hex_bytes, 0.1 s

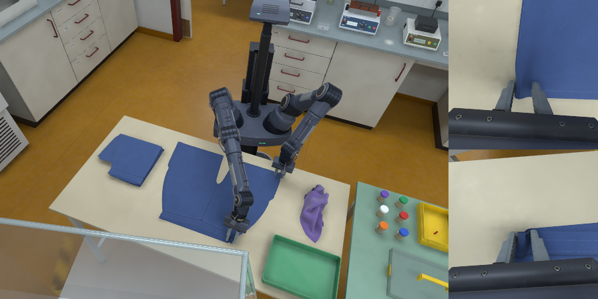R 97 1392 602, -20 87 -45, -94 -4 35, 24. L 365 1396 977, -5 100 2, -94 -5 35, 28. Base. Camera 1410, 4 77 63, 100 -5 0

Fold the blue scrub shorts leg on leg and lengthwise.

80280480B804811808D3B8018117FE800800800D5C800800800
